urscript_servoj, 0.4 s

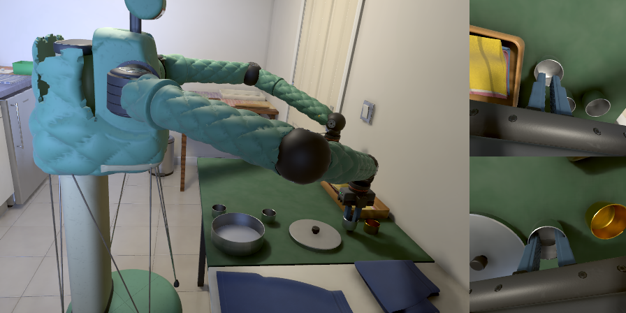R joints 87 47 -106 94 -93 72 -42, 826 -293 46, 0 0 -100, 100 -1 0, 22. L joints 90 30 -106 80 -88 74 -130, 911 142 76, 0 0 -100, 0 100 0, 9. Torso joints 691. Base. Camera 226 -1238 646, 16 92 -36, 99 -14 9
servoj([1.5258, 0.8238, -1.8415, 1.6332, -1.6308, 1.2616, -0.7406]) # right
rq_move(204) # right
servoj([1.5687, 0.5233, -1.8521, 1.3887, -1.5313, 1.2880, -2.2755]) # left
rq_move(234) # left
set_torso([0.691])
set_base([0.000, 0.000, 0.0000])

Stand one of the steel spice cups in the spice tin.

servoj([1.5501, 0.8473, -1.8319, 1.6791, -1.6246, 1.2891, -0.7223]) # right
rq_move(186) # right
servoj([1.5691, 0.5238, -1.8521, 1.3899, -1.5316, 1.2879, -2.2747]) # left
rq_move(233) # left
